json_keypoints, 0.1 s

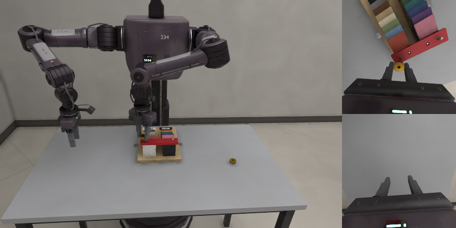R 348 -355 972, 0 0 -100, 100 -1 0, 49. L 327 -71 972, 0 0 -100, 55 84 0, 29. Base. Camera 1225 -48 1553, -88 9 -47, 9 100 3
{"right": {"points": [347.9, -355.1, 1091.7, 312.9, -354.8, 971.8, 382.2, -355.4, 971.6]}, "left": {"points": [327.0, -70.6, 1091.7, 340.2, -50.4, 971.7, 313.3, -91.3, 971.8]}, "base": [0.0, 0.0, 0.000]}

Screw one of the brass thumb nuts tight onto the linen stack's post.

{"right": {"points": [347.3, -353.6, 1091.7, 312.3, -353.2, 971.8, 381.5, -353.9, 971.6]}, "left": {"points": [327.3, -68.9, 1092.1, 332.5, -60.7, 972.1, 321.5, -77.4, 972.1]}, "base": [0.2, 0.0, 0.000]}
